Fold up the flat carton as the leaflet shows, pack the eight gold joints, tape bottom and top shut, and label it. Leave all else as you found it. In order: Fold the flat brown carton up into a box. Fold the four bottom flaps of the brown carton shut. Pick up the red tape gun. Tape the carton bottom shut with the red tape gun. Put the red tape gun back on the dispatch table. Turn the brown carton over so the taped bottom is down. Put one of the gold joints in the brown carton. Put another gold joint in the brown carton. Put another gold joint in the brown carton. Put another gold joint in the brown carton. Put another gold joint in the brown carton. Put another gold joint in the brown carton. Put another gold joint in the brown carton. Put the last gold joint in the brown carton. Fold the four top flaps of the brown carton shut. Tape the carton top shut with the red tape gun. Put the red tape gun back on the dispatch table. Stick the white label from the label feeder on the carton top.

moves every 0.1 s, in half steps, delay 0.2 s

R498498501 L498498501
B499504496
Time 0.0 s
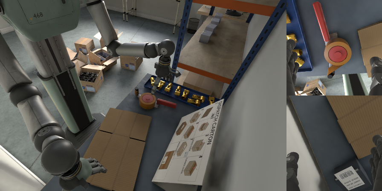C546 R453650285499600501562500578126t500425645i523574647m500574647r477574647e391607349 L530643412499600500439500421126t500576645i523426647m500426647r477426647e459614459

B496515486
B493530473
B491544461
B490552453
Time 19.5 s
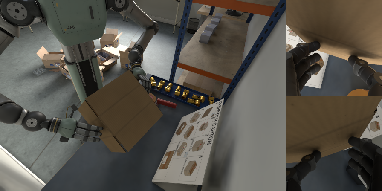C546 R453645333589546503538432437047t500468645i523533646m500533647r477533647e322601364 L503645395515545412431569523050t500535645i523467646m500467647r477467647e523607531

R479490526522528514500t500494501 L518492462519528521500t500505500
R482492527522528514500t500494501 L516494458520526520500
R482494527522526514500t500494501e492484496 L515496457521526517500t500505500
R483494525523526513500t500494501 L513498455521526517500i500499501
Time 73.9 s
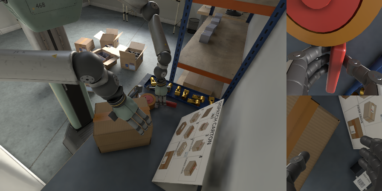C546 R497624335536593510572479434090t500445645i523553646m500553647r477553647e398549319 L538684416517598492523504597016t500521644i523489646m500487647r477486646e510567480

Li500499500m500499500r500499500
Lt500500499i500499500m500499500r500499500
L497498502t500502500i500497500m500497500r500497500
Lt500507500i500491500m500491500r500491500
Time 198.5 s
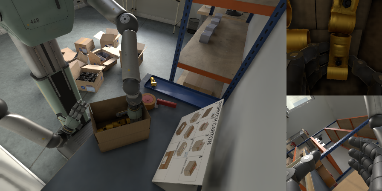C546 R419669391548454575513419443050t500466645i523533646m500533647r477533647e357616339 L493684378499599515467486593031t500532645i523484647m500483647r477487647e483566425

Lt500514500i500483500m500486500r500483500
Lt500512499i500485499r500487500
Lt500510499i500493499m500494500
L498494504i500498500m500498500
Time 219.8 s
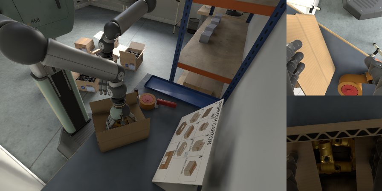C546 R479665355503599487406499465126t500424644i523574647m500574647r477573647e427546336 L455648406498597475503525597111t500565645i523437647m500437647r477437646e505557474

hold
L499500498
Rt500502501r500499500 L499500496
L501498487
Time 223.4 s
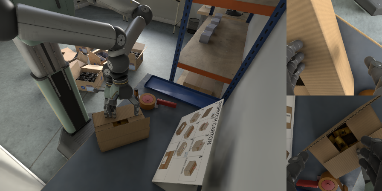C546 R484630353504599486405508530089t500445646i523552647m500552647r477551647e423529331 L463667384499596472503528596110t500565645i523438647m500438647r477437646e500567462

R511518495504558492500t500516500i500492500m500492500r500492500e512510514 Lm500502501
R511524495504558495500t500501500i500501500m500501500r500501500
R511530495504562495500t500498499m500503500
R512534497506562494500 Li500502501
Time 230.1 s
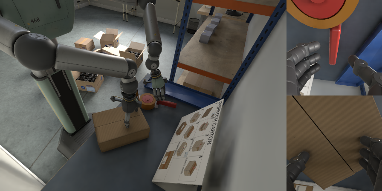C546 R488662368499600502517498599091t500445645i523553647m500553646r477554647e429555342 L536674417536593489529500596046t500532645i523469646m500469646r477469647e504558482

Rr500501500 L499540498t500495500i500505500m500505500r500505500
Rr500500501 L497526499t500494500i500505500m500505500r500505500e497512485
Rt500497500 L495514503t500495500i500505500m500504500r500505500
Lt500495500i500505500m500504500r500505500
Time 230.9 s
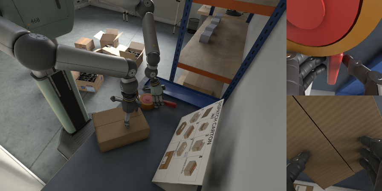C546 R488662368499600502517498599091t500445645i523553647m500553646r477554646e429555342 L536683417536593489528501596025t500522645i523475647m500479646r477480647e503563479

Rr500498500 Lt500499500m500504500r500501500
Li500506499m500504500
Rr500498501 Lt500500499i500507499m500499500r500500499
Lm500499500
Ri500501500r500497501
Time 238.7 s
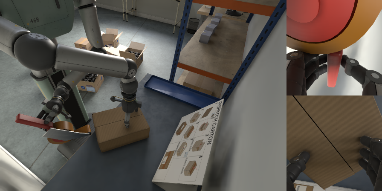C546 R488662368499600502517498599090t500446645i523553647m500553646r477553646e429555342 L402636337516476404573437528016t500517644i523484647m500484646r477483646e434622456

L540516524501502490500
L542522527501500494500
Rt500497501 L528514517t500473487i500522491r500516494
Rr500498501 L516504506i500524490r500513495
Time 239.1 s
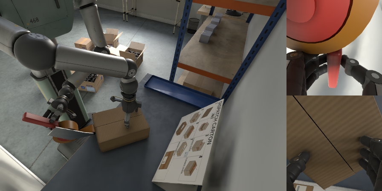C546 R488662368499600502517498599090t500446645i523553647m500553646r477553646e429555342 L408639341514476404570434527016t500517643i523482647m500484646r477485645e441622459

hold
L507500500503498493500
Rt500496500
Li500526489m500519492r500512496
L508498502
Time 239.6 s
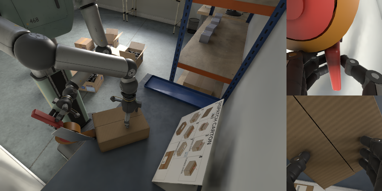C546 R488662368499600502517498599090t500446645i523553647m500553646r477553647e429555343 L410640342514476404571435527016t500517644i523481648m500484646r477486644e441622460

L506490506
L505482511
Rt500496500 L506474508501498494500
L509470506501498497500
Rr500498500 L512466504499498498500
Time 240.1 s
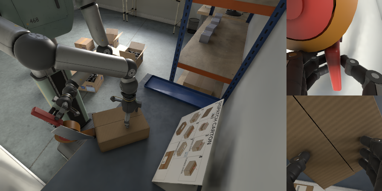C546 R488662368499600502517498599090t500446645i523553647m500553646r477553647e429555342 L410637343514476404571435527016t500517644i523481648m500484646r477486644e444621461

Rt500496500 L517462503498500501500
L522452500497500509500e529490500
L527444501494498516500e525492498
L534438501491498525500e519494504
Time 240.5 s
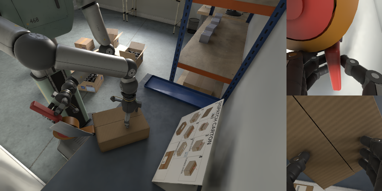C546 R488662368499600502517498599090t500445645i523553647m500553646r477552646e429555343 L413627344517474405577443529016t500517644i523481648m500484646r477486645e448620462

L541438504487500535500e517496511
L553450508483500540500e517496515
R496514493r500499500 L565468515485500539500e519496521
R496512493r500499501 L570482516485500539500e517496525
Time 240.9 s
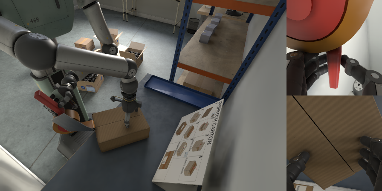C546 R488662368499600502517498599091t500445645i523553647m500553646r477552646e429555342 L422616345524470408588466534016t500517644i523483647m500484646r477485645e452619464

R497510495 L570494516485500536500e512498526
Rr500499501 L559502516488500532500i500522490e510500522
L542504516491500523500e507500517
L527502511494500513500e505498511
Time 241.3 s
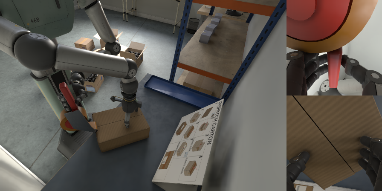C546 R488662368499600502517498598090t500445645i523553647m500553646r477552647e429555342 L437615349532468411593494536016t500518644i523484647m500485646r477485645e455619470

L516502506
Rt500496501r500501500
Rr500501500
hold
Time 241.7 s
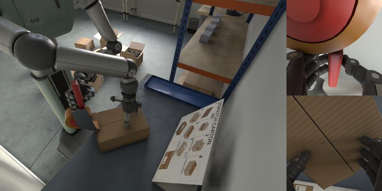C546 R488662368499600502517498599091t500445645i523553647m500553646r477552647e429555342 L441614351534468412593501536016t500518644i523485646m500485646r477485645e456618472

hold
R507508486511528498500 L498504501i500520491
R518504481516556494500
R521502477517566493500t500497499 L497504502
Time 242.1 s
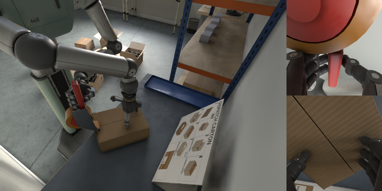C546 R489662368500600504525496597091t500445646i523553647m500553646r477553647e428556341 L441614351534468412593501536016t500518644i523485646m500485646r477485645e456618472

R521502477518570495500e480520473 L495504503
R520502472518582498500 L504502507499500503500
R521504467518594502500 L517502511
R516504458518600502500 L522504512
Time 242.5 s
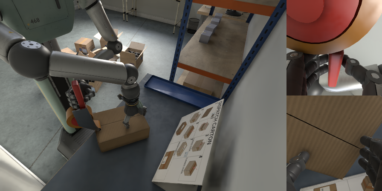C546 R496660363507599512571486569091t500444645i523553647m500553646r477553647e425559337 L442614352534468412593501536016t500518644i523485646m500485646r477485645e457618473

R509506456519602499500 L524504511
R498506453519602497500t500498500 L527504511
R487506456518600495500t500499500e439538444 L529502512
R481508460516594492500e429540444 L540502517499500506500
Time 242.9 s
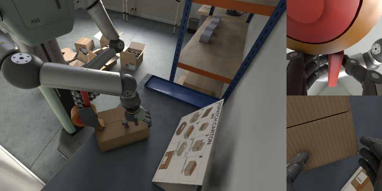C546 R499660353517597515599483500091t500444645i523553647m500553646r477553647e418566330 L448614354534468412593502536016t500518644i523485646m500485646r477485645e460617476

R480512470514578488500e427542452 L553500522497500509500
R485514484513548487500 L564500527497500509500
R493516497513514487500 L569500528497500509500
R497516502512500485500 L575500530497500509500e534476530
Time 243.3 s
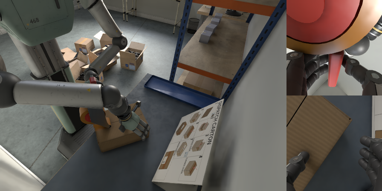C546 R496659345531594514582482445090t500445645i523553647m500553646r477553647e405572320 L460614359536468412593507536016t500518644i523485646m500485646r477485645e466613482

R498516504509498484500 L580500531497500509500e534472530
R498516504507498486500 L578500530497500507500e530472531
R498516504504498488500t500499501 L576500531e528472532
L572500529499500503500e524474529
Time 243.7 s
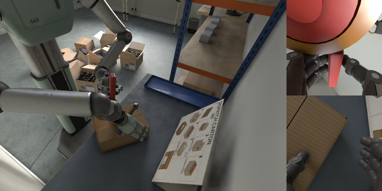C546 R496659345537590523581481445091t500444644i523553647m500553646r477553647e399575316 L475614365538468413593513535016t500518644i523485646m500485646r477485645e473607490

R498516504498500494500 L571502527e522476526
Rt500500501 L568502527499500503500e520476523
L571502527498498504500e517476522
L574502528497500507500e514478522
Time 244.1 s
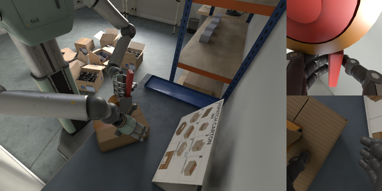C546 R496659345538589525581480445091t500444645i523553647m500553646r477553647e398575316 L491614371538468413592515535016t500518644i523485646m500485646r477485645e478601496

L575502530496500512500e512480521
Rt500501501 L587504533493500522500e510482522
L596508537488500532500e508484519
L606512540484500544500e505488518
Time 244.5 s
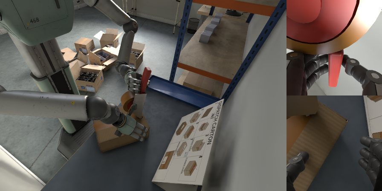C546 R496659345538589525581480445091t500444645i523553647m500553646r477553647e398575316 L508614378542469415590525535016t500518644i523485646m500485646r477485645e481596501

L612520543482500553500e503490515
Rt500501501 L611534541478500560500t500471485i500519492e498498508
L605548539475500567500e494508499
Rt500502501 L591570536474500570500e489516491
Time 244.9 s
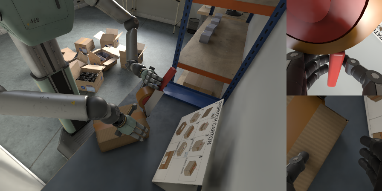C546 R496659345538589525582480446091t500444645i523553647m500553646r477553647e398575316 L535621388554476419570567526016t500519645i523486646m500486646r477485645e482594505

L580582531474498570500i500517493m500516492e486522483
L563592523474498570500e485528477
L550590517477500563500
Rt500502501 L525554509486500540500
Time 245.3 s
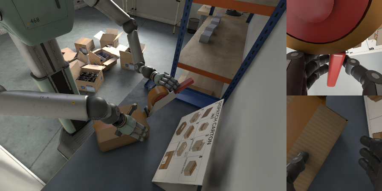C546 R496659345538589525582480446091t500445645i523553647m500553646r477553647e398575316 L552641395563490423528596510016t500519645i523487646m500486645r477485645e479599502

L507518503
Rt500503501 Li500515494m500515494
hold
L498496501499500503500
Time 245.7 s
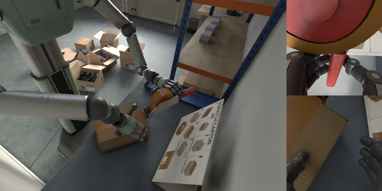C546 R496659345538589525582480446091t500445645i523553647m500553646r477553647e398575316 L554646396564494423517598506016t500520645i523487645m500486645r477485645e477601500

hold
L497506499497500509500
L491524497494500516500
L482528495493500519500
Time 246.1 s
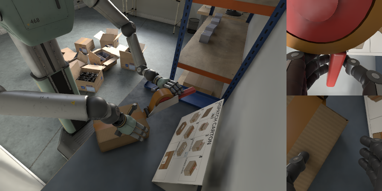C546 R496659345538589525582480446091t500445645i523553647m500553646r477553647e398575316 L554647396564496423513599505016t500520645i523487646m500486645r477485645e477601500

L477518494494500513500
Rt500503501 L478508493t500469484i500514494
hold
R498516504
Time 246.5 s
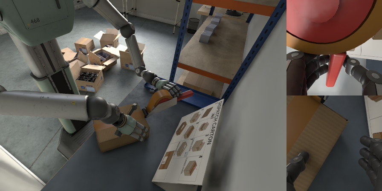C546 R496659346538589525582480446091t500445645i523553647m500553646r477553647e398575316 L552650396565497424507600502016t500519645i523487646m500486645r477484645e475603499

hold
Rt500503501
L483508492
L488520493
L491528494
